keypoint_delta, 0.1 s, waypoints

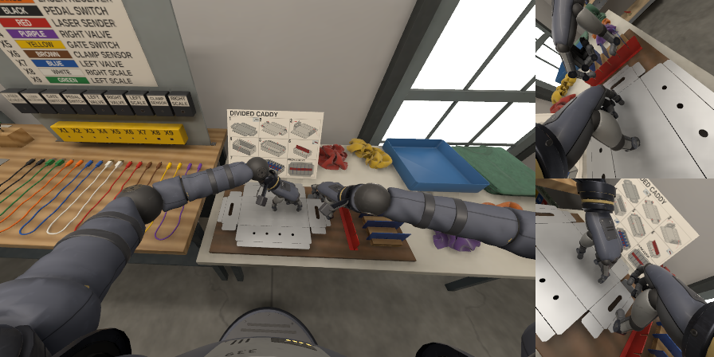R 178 516 348, -6 100 7, -33 -8 94, 34, tips 15 13 109, 15 80 111, 6 44 74, -10 40 66, -22 39 60. L 73 577 375, 0 100 1, -100 0 4, 50, tips 15 -3 124, 14 -91 125, 6 -44 73, -9 -41 64, -21 -40 58. Base. Camera 1394, 0 74 68, 100 0 0

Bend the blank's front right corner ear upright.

R501506462486500539485486527t500500500i500499500m500500500r500500500l500500500 L497518499494499498503500498t500501500i501498500m500500500r500500501l499500499 B500500499
